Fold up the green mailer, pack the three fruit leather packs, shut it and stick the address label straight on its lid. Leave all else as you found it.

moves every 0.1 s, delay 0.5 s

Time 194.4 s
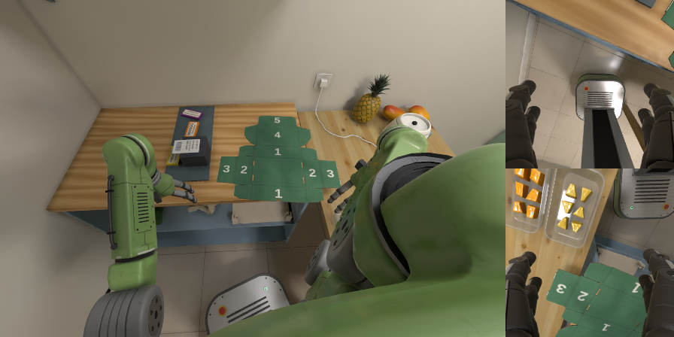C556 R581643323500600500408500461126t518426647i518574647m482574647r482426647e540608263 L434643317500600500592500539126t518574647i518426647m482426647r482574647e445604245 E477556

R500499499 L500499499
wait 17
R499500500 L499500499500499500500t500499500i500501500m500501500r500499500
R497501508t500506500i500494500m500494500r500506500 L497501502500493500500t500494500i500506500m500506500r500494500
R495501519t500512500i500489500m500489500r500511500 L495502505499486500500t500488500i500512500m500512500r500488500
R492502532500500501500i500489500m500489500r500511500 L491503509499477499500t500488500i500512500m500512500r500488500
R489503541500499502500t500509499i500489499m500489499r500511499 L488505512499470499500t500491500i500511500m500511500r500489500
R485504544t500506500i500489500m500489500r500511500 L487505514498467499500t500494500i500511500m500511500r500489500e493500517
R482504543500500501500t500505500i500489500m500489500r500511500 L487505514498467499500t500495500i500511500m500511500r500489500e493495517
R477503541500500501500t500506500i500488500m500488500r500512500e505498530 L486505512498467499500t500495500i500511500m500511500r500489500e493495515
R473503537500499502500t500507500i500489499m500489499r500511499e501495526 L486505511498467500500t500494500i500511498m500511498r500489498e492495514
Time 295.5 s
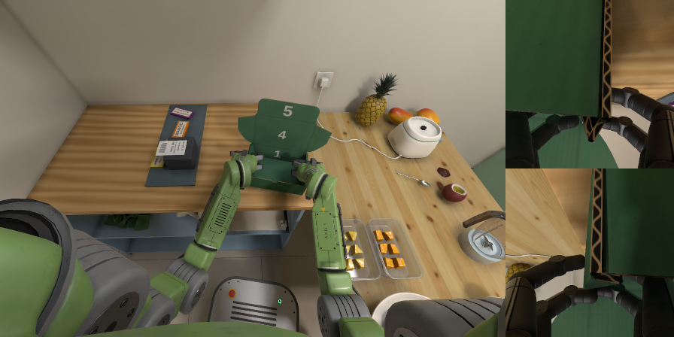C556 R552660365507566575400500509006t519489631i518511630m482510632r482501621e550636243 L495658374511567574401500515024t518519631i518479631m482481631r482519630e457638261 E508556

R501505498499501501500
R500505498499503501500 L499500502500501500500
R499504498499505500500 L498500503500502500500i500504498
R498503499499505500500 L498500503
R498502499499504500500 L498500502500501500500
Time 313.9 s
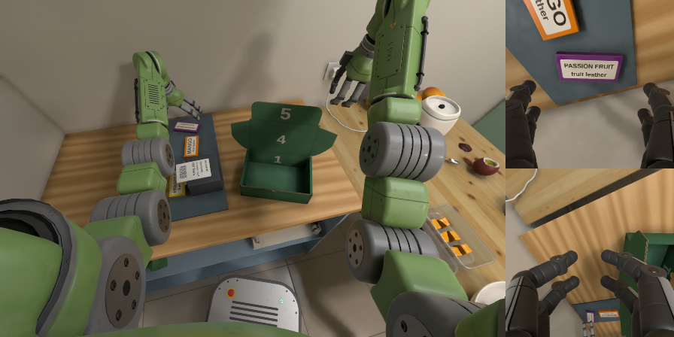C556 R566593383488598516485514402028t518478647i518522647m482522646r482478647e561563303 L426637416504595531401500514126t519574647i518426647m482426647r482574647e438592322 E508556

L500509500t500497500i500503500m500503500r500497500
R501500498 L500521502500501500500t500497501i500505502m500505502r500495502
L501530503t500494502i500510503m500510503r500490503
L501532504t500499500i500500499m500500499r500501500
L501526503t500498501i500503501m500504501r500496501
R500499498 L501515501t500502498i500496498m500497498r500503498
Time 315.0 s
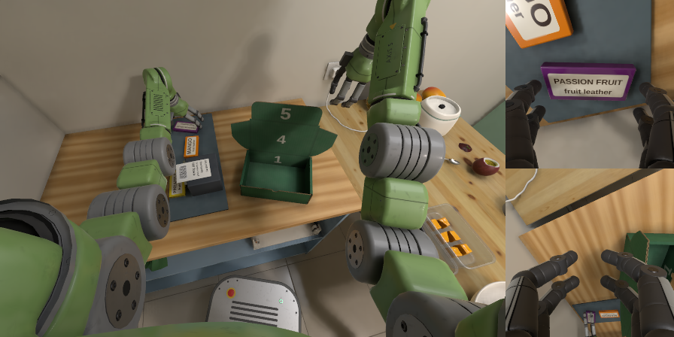C556 R566594383488598516485514402028t518478647i518522647m482522646r482478647e562563303 L426652418505595530401500515121t519569648i518432648m482432648r482569648e438594323 E508556

Lt500492500i500506499m500507499r500494499
Li500506500m500505500r500495500
Lt500494501i500507502m500506501r500494501
Lt500493501i500510502m500508502r500492502
hold
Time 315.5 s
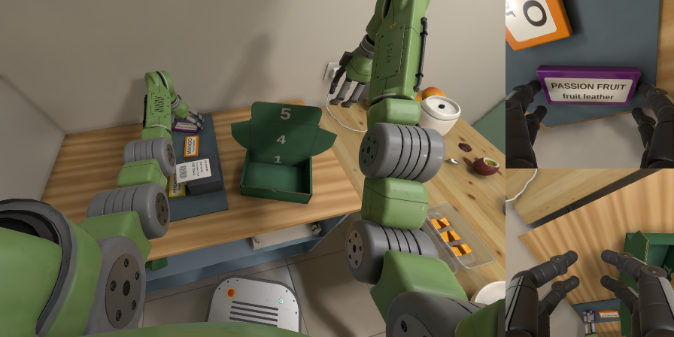C556 R566593383488598516485514402028t518478647i518522647m482522646r482478647e561563303 L426654419505595530401500515121t519569647i518432647m482433647r482568648e438594323 E508556

L500499499
L500491499t500495501i500509501m500504500r500496500
L500481498t500494501m500503500r500497500
L501464497t500493501i500509501m500503500r500497500
L503453494i500509501m500503500r500497500
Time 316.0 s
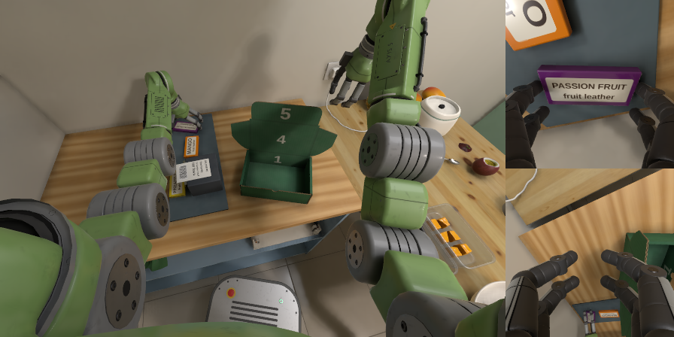C556 R566593383488598516485514402028t518478647i518522647m482522646r482478647e561563303 L426654419505595530401500515109t519562647i518437647m482440647r482561648e438594323 E508556

L510454483
L517463472
L524478463
L527488458
L528494455
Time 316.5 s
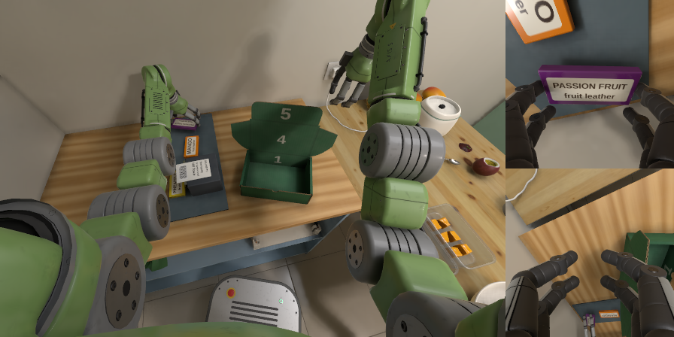C556 R566593383488598516485514402028t518478647i518522647m482522646r482478647e562563302 L427646418505595531401500515106t519561647i518439647m482447648r482554649e438593323 E508556

L529494454
L529495454i500509501m500499499r500501499
L528495455t500494500
L528495455i500508501m500498500r500502500
L528495455t500496500i500507501m500497500r500503500
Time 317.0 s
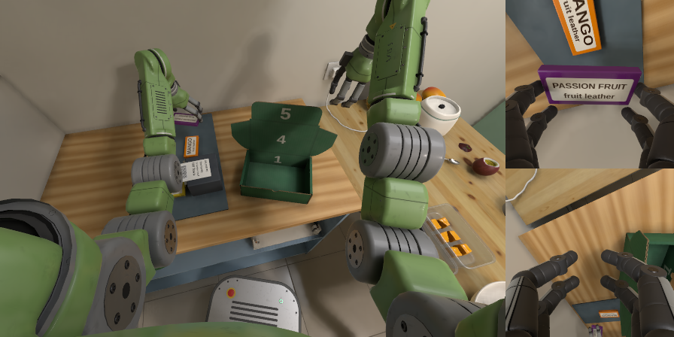C556 R566593383488598516485514402028t518478647i518522647m482522646r482478647e561563303 L435630404504595531401500515106t519560647i518439647m482449648r482552649e443601313 E508556

L529496455t500497501i500505501m500495500r500505500
L530496456i500504501
L535496461t500498500i500503500m500496499r500504499
L540497468t500495501i500507501m500501500r500499500
L546499478t500493500i500510501m500505500r500495500
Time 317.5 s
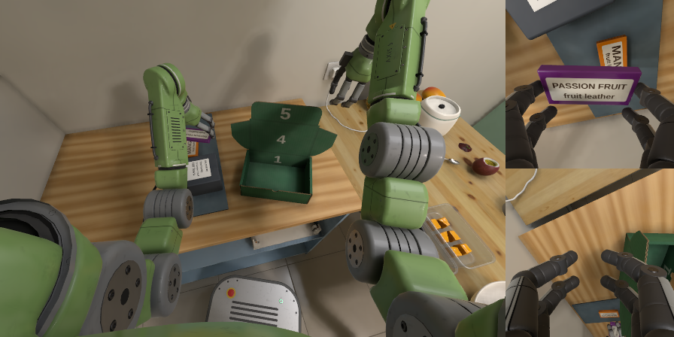C556 R566593383488598516485514402028t518478647i518522647m482522646r482478647e561563303 L450628380504595532401500515106t519560647i518438647m482448648r482552648e450611296 E508556

L550500486t500493501
L552501491t500491500i500512501m500506500r500494500
L552501493
L552500493t500493501i500510501m500501500r500499500
L551500493t500495501i500508501m500497500r500503500
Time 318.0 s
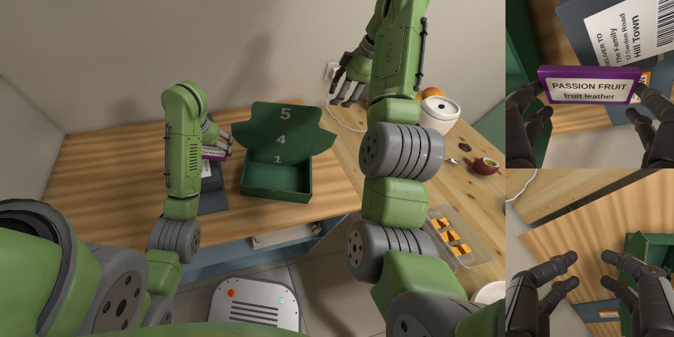C556 R566593383488598516485514402028t518478647i518522647m482522646r482478647e561563303 L468626359504595531401500515107t519561647i518438646m482443647r482557648e456614280 E508556

L551501493t500496501i500507501m500495500r500505500
L549504493i500506501m500495499r500505499
L543515494t500496500i500505501m500496499r500504499
L534528496i500504501m500497500
L519540497t500497501m500497500r500503500
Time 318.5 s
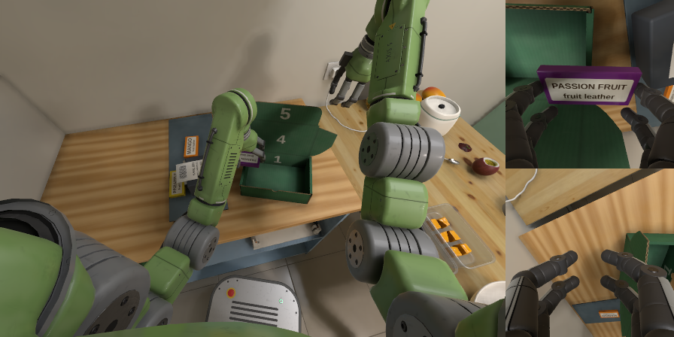C556 R566594383488598516485514402028t518478647i518522647m482522646r482478647e561563303 L495626354504595531401499515105t519560646i518438646m482450647r482551648e466614280 E508556

L506546498t500497501
L499542499
L498533499t500494500i500509501m500504500r500496500
L498522499t500492501i500513502m500508501r500492501
L498513499t500492501r500492501
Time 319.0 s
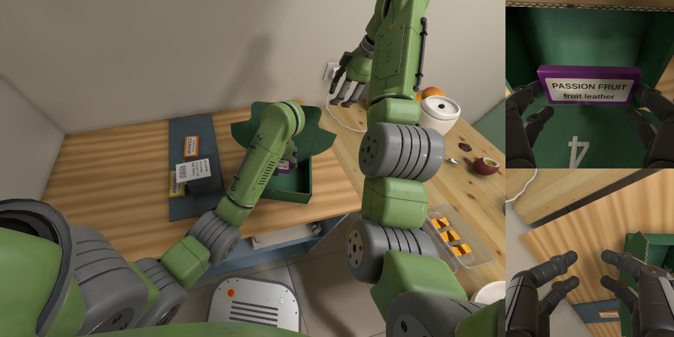C556 R566594383488598516485514402028t518478647i518522647m482522646r482478647e561563303 L519633352504595530401499515106t519560646i518438646m482444647r482556647e477617282 E508556

hold
L499500499t500493501i500510502m500501500r500499500
Lt500494501i500508502m500497500r500503500
Lt500495500i500506501m500496499r500505499
Lt500496500m500495499r500505499
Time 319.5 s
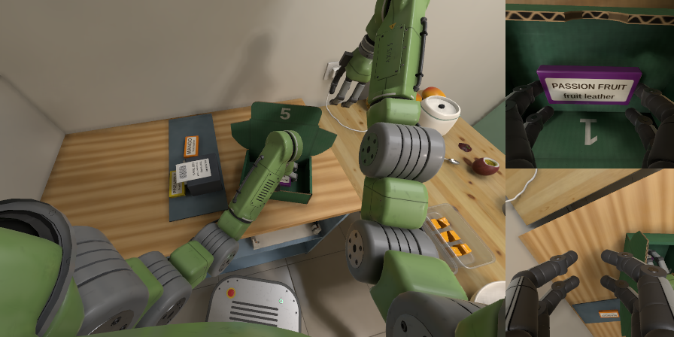C556 R566593383488598516485514402028t518478647i518522647m482522646r482478647e561563303 L521653351504595530401500515106t519560646i518438646m482446647r482555647e475627278 E508556

Li500505500m500496499r500504499
Lt500497501m500496500r500503500
L498499499i500504501
Li500504501m500498500r500502500
Lt500496500i500506501m500501500r500499500
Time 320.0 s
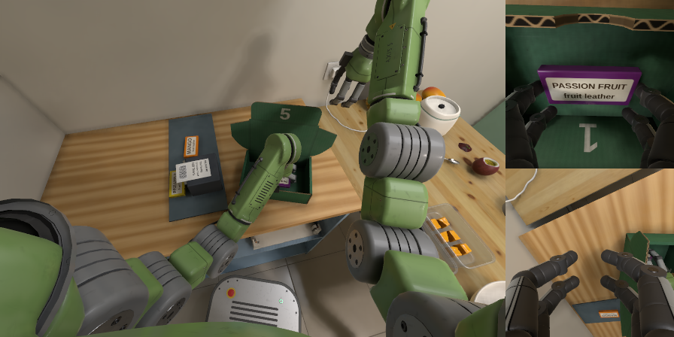C556 R566594383488598516485514402028t518478647i518522647m482522646r482478647e561563303 L521655351505595530401500515106t519560647i518438647m482448648r482553648e474628278 E508556

Lt500493501i500512502m500507501r500494501
Lt500492501i500513502m500508501r500492501
L500498499t500496500i500506501m500503500r500497500
L500497499t500500501i500499500m500496499r500504499
L499493499t500501500i500498500m500493499r500507499
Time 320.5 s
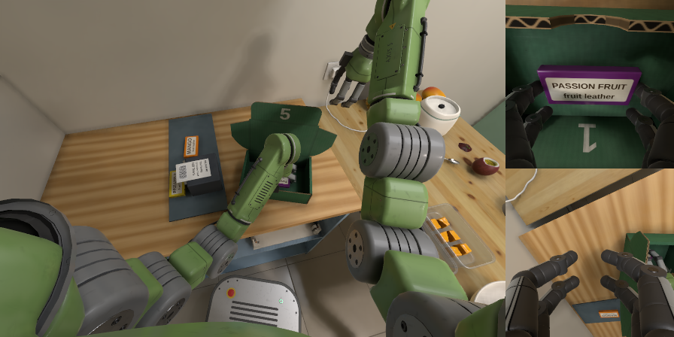C556 R566594383488598516485514402028t518478647i518522647m482522646r482478647e561563303 L521655351505595531401500515107t519560647i518438646m482443647r482558647e474628278 E508556

L499486499t500502500i500497500m500493500r500507500
L499476499t500502500i500497500m500494500r500505500
L500466499t500506500i500495500m500492500r500507500
L500459500t500506500m500492499r500507499
L500457500t500504500i500499500
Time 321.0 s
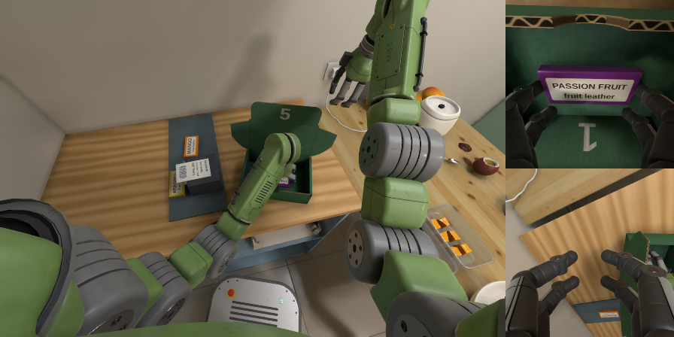C556 R566594383488598516485514402028t518478647i518522647m482522646r482478647e561563303 L521654351505595531401500515107t519561646i518438646m482448648r482553648e474628278 E508556

L499462499r500504499
L499470499
L499481499m500499500
L499491499
hold
